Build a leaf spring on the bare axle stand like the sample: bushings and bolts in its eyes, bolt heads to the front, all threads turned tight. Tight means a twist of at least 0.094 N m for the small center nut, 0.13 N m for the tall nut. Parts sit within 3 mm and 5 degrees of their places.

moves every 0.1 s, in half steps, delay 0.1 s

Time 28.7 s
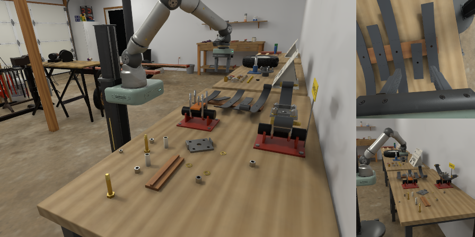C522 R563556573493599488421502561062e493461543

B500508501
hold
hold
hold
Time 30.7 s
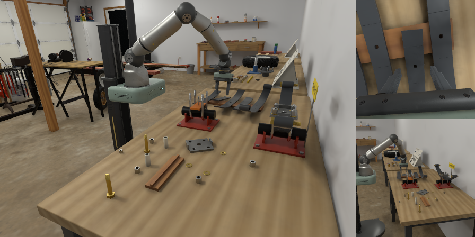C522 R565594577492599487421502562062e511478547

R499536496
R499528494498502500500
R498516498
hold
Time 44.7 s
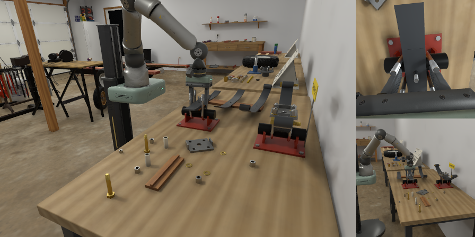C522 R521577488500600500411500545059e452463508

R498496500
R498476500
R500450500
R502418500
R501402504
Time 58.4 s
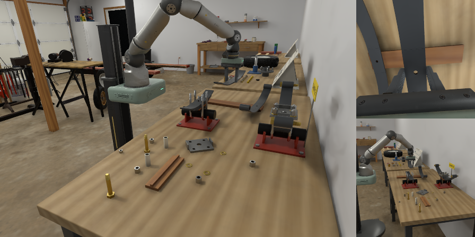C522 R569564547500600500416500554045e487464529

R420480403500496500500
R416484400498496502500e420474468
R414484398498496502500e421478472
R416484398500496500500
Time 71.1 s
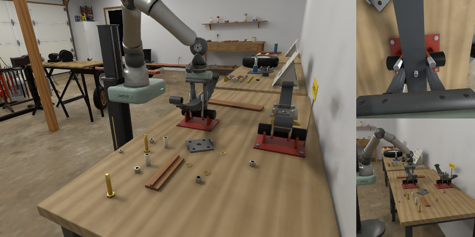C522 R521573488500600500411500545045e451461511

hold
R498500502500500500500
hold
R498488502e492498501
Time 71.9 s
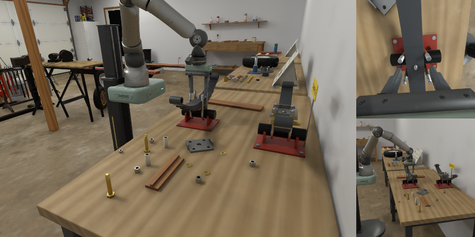C522 R520559488500600500411500545059e446456516

R460430468500516500500
R437472448500524500497
R415512431500532500500
R404536423500536500495
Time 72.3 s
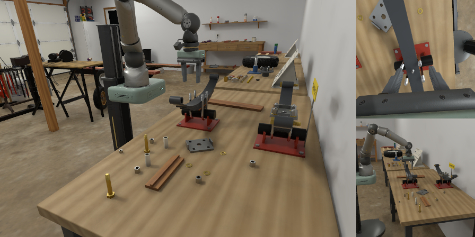C522 R509550480500600499418501557056e440452521

R403546421502538500500
R404548423500538500496e464522470
R404550423500536502500e462526468
R402548423500536502495
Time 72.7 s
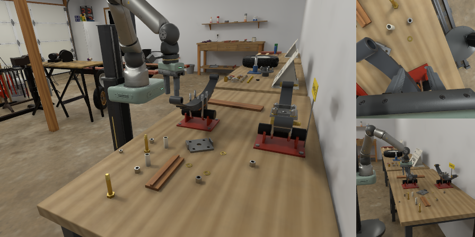C522 R486562460500600500440500580047e430456514

R403548421500538500500
R403548421498538500496
R404548423498536500500
R404548423500536500495
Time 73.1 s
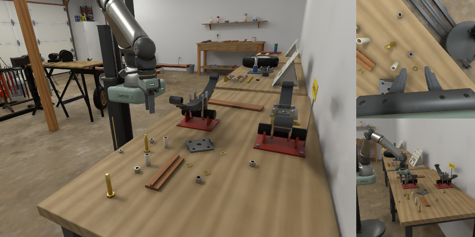C522 R464573443500600500465500594038e423464507

R403548421500536502500
R412556428500534502495e470556459
R428566443498528500500
R447568460498520500500
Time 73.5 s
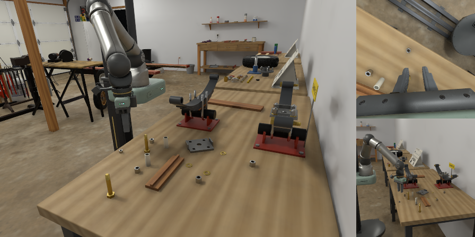C522 R447583429500600501488499599028e418473500

R477558480
R495538493
R500516498500502500500
R500502500500502500497
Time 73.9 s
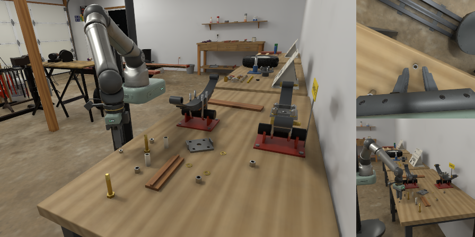C522 R442594425500600500495500600028e416482494

hold
hold
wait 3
R500516500500496500500
R500532500498492502500
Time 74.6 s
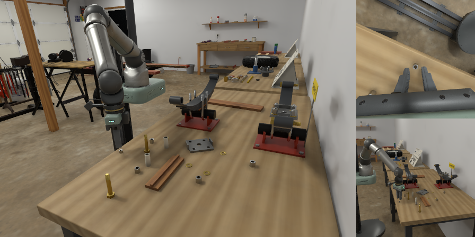C522 R442594425500600500495500600025e416482494

R502536498
R502528500500498500500
R500516500
hold
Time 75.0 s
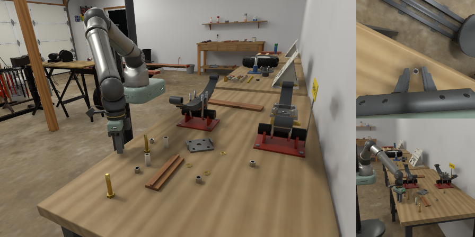C522 R442601425499600500491500600025e417486491

hold
R500500500500498500475
hold
R500500500500500500500
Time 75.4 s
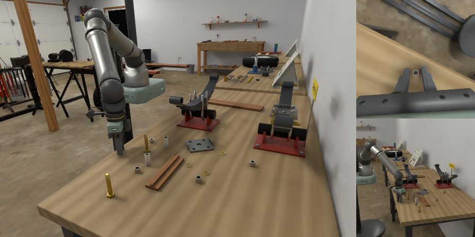C522 R442601425500600500490500600013e416486491

hold
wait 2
R502478500
R505452505500498500500
R518426515500490500500
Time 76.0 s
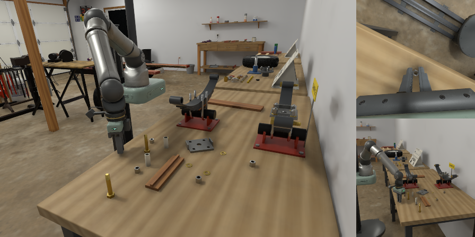C522 R442600425500600500491500600012e416485492

R533410525500482500500e500444538
R552412542500472500500
R570426559502460500500
R585444567502452500500
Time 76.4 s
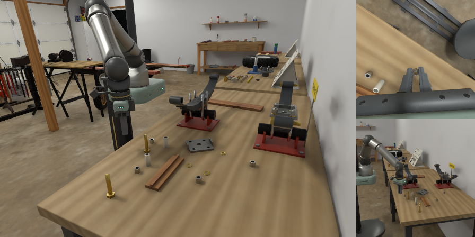C522 R451580432500600499473501596012e419470502

R590458572502450500500
R592464575500450500500
R594462575500450500500
R594462575502450498500e521474523
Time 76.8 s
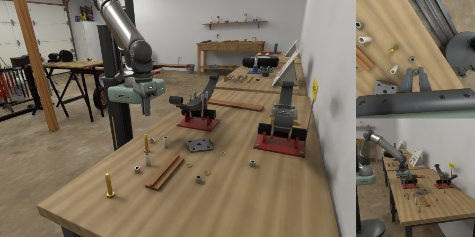C522 R471570448499600499439501579012e425461509

R592464575502450498500e519480519
R592464575500450500500e526480518
R594462575500448500500
R592462575502448500500
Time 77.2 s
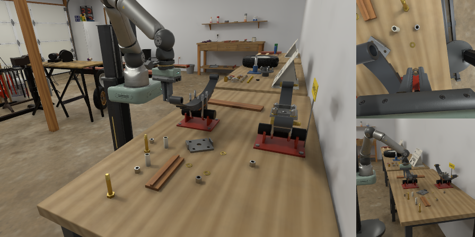C522 R491562465500600499414500550012e431457514

R590464574502450500500
R590468574500450500500
R585478569500454498500
R569506555500464498500
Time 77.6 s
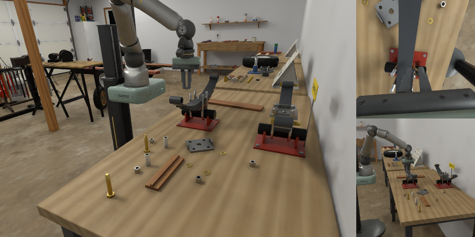C522 R509555479500600499402500518012e437455515

R549534538500474500500
R527546520500484500500
R511542508e511522477
R502524502
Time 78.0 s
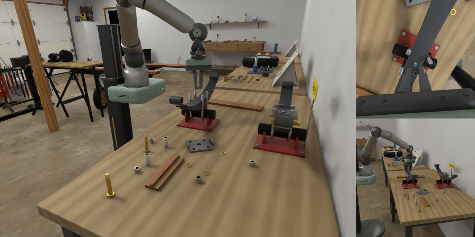C522 R521561488500600499400500496012e444460511

hold
R500500500
hold
hold
hold
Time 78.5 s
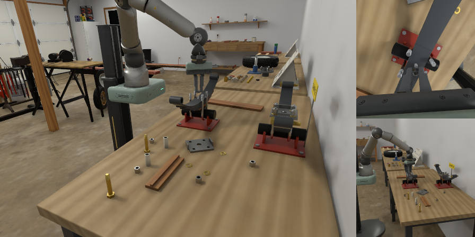C522 R521563489500600499400500497012e445460510

hold
hold
R498500498
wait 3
R500510500502500500500
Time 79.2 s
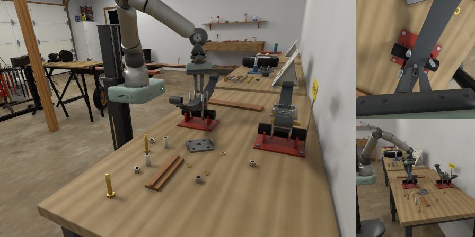C522 R520563488500600499400500497012e444460510

R500518502
R500520500
R500518500
R500518500
